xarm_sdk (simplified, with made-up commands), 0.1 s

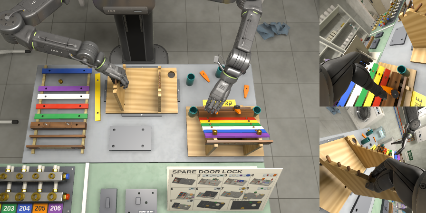R 448 -21 184, 34 0 -94, 0 100 0, 8, tips 13 26 105, 17 46 106, 6 46 105, -10 63 102, -23 65 92. L 535 369 210, 10 0 -99, -82 56 -9, 81, tips 13 10 103, 18 -89 104, 3 -90 105, -11 -90 102, -24 -88 86. Base. Camera 931 145 1246, -34 1 -94, 0 100 0
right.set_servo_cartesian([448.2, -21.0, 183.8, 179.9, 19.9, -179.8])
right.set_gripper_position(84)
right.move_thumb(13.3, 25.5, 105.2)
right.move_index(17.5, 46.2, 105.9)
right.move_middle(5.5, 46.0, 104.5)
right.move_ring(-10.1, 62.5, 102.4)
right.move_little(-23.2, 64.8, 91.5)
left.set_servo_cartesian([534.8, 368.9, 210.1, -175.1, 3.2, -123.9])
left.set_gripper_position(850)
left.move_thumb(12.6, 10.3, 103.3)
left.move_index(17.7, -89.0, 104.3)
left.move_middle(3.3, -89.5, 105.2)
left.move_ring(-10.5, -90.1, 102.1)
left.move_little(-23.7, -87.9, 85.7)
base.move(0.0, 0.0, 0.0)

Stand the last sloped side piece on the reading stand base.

right.set_servo_cartesian([448.9, -19.3, 178.2, 180.8, 19.0, -179.5])
right.set_gripper_position(0)
right.move_thumb(13.5, 48.1, 96.7)
right.move_index(16.9, 36.2, 102.2)
right.move_middle(4.3, 35.2, 99.4)
right.move_ring(-10.1, 62.7, 102.4)
right.move_little(-23.2, 64.9, 91.5)
left.set_servo_cartesian([534.7, 368.8, 210.2, -175.1, 3.2, -123.9])
